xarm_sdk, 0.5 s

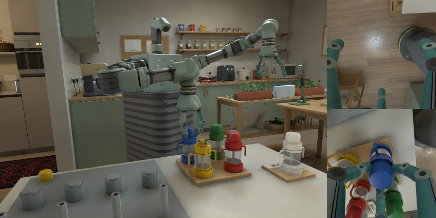R 470 -244 135, 0 0 -100, -27 96 0, 40, tips 0 -30 146, 22 17 145, -24 11 145. L 526 340 336, 0 0 -100, 0 -100 0, 142, tips 0 82 147, 71 -41 147, -71 -41 147. Base. Camera 1006 -870 373, -72 67 -17, 68 73 -4
right.set_servo_cartesian([469.7, -243.9, 135.4, 179.9, 0.1, -164.3])
right.set_gripper_position(240)
right.move_thumb(0.0, -29.6, 145.8)
right.move_index(21.9, 16.8, 144.7)
right.move_middle(-24.5, 11.1, 144.9)
left.set_servo_cartesian([525.8, 339.8, 336.4, 179.9, 0.1, 0.0])
left.set_gripper_position(850)
left.move_thumb(0.0, 82.0, 146.6)
left.move_index(71.1, -41.0, 146.5)
left.move_middle(-71.1, -41.0, 146.5)
base.move(0.0, 0.0, 0.0)

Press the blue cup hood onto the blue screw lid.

right.set_servo_cartesian([468.5, -244.4, 143.2, 179.9, -0.1, -164.3])
right.set_gripper_position(249)
right.move_thumb(0.0, -29.5, 145.5)
right.move_index(23.2, 17.4, 144.5)
right.move_middle(-23.6, 11.2, 144.4)
left.set_servo_cartesian([526.1, 339.7, 336.1, 179.9, 0.1, 0.0])
